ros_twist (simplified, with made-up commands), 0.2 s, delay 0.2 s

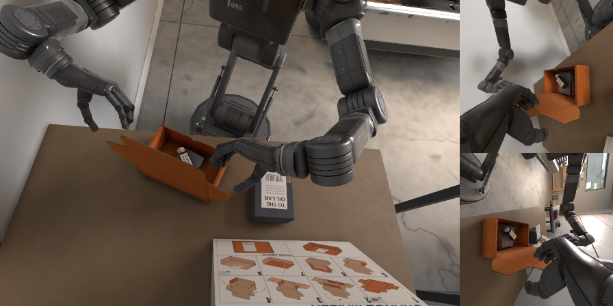R 596 -146 1053, 52 37 -77, -63 78 -5, 52, tips 15 13 124, 21 80 126, 4 81 125, -12 81 122, -27 83 109. L 590 159 1051, 54 -35 -77, 59 80 5, 53, tips 15 -13 125, 21 -80 126, 4 -81 126, -12 -81 122, -27 -83 110. Base. Camera 781 181 1570, -42 -8 -90, -39 91 10

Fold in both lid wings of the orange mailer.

right_twist: {linear: {x: 0.030, y: 0.034, z: -0.159}, angular: {x: 0.00, y: -0.01, z: 0.23}}
right_gripper: {position: 0.052}
right_thumb: {thumb_x: 0.000, thumb_y: 0.000, thumb_z: 0.000}
right_index: {index_x: 0.000, index_y: 0.000, index_z: 0.000}
right_middle: {middle_x: 0.000, middle_y: 0.000, middle_z: 0.000}
right_ring: {ring_x: 0.000, ring_y: 0.000, ring_z: 0.000}
right_little: {little_x: 0.000, little_y: 0.000, little_z: 0.000}
left_twist: {linear: {x: 0.039, y: -0.035, z: -0.158}, angular: {x: 0.02, y: -0.06, z: -0.24}}
left_gripper: {position: 0.053}
left_thumb: {thumb_x: 0.000, thumb_y: 0.000, thumb_z: 0.000}
left_index: {index_x: 0.000, index_y: 0.000, index_z: 0.000}
left_middle: {middle_x: 0.000, middle_y: 0.000, middle_z: 0.000}
left_ring: {ring_x: 0.000, ring_y: 0.000, ring_z: 0.000}
left_little: {little_x: 0.000, little_y: 0.000, little_z: 0.000}
cmd_vel: {linear: {x: 0.000, y: 0.000}, angular: {z: 0.00}}
